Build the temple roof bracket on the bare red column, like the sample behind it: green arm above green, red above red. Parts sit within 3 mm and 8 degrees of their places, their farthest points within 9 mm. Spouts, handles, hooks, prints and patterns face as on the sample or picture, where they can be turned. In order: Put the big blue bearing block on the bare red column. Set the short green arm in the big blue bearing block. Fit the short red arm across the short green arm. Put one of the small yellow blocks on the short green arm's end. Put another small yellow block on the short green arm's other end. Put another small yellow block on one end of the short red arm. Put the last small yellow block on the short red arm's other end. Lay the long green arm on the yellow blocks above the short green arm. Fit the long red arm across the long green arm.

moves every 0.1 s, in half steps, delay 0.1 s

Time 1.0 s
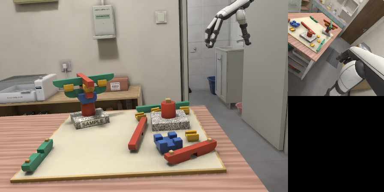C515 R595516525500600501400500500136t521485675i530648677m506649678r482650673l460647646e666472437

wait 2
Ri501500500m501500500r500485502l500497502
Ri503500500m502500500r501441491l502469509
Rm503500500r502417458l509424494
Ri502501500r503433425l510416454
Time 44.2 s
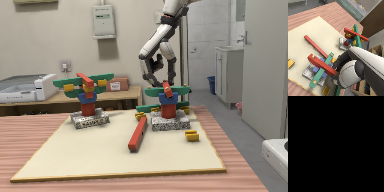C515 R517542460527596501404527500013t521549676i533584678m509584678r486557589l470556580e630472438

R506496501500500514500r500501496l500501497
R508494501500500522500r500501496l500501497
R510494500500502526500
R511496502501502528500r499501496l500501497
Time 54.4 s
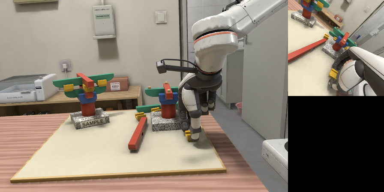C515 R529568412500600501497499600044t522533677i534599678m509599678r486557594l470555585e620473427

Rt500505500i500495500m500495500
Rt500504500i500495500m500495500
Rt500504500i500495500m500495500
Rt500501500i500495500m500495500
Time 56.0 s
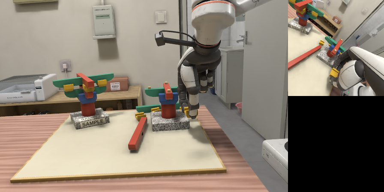C515 R530551418500600500498500600028t522541677i533590678m509590678r486558583l470558575e626472431

R506432580502504500500
R506442582502506500500r499502499l500501499
R505456578
R503476566502504500500
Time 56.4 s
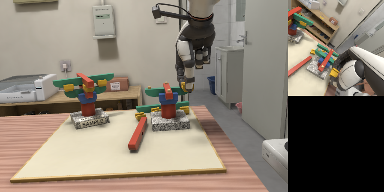C515 R531537434499600499502501600028t522541677i533590678m509590678r486559580l469559572e633472435

R503492554r500502499
R502504538502502500500
R502506524
hold
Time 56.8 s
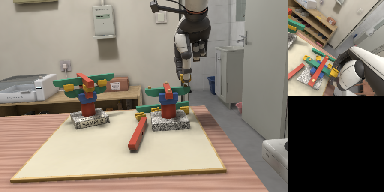C515 R532534446500600499504501600028t522541677i533590678m509590678r486561579l469559572e636472436

hold
hold
hold
R502500502
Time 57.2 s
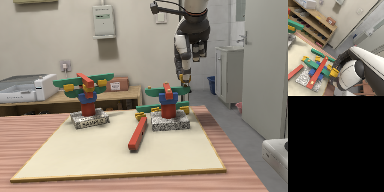C515 R532534447500600500504500600028t522541677i533590678m509590678r486561579l469559572e636472436

R502502502502500502500
R500504502
R500506502500498500500
R500506502
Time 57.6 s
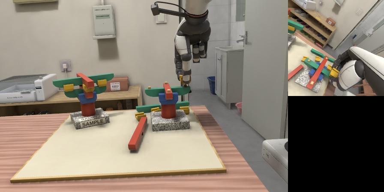C515 R532535447499600501504499600028t522541677i533590678m509590678r486561579l469559572e636472436

R502506502
R502506502
R500506502
hold
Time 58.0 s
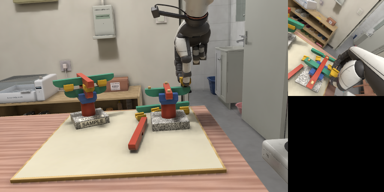C515 R532537447499600501503499600028t522541677i533590678m509590678r486561579l469559572e636472436

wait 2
Rt500506498i500497499m500497499
Rt499500500i500499500m500499500
Rt500499500i500501500m500501500
Rt500499500i500502500m500502500
R502498500t500499500i500503500m500503500
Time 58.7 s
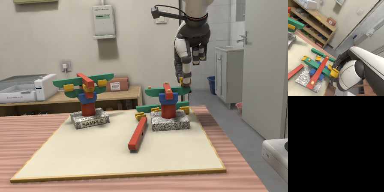C515 R532537447499600501503499600031t521539677i533591678m509591678r486561579l469559572e636472436

R502496500t500501500i499500500m500500499
R500486502t500495500i500505500m500505500r500499501l500499501
R498474502500496500500t500494500i500507500m500507500r500496504l501498505
R497462505500490500500r500497509l500498504
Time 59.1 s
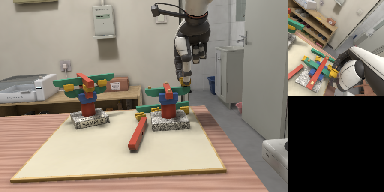C515 R531535447499600501503499600037t521536677i533595678m509596678r486560580l469559573e636472436

R495456509500484500500r500500507l501498507
R490468514500476500500r500499504l500499505
R486484515500468502500r500500503l500500504
R486496515498464502500r500500503l501500502
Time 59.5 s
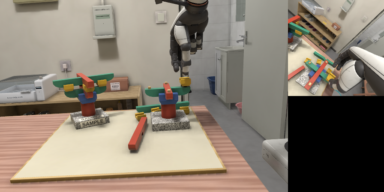C515 R530528449500600501488499599045t521533677i533600678m509600678r486558589l469556581e639472437

R487498517498462502500r500500503l501500502
R487500518500462502500r500500503l501500502
R485500517500462502500l500499502
R485500517500462502500r500499502
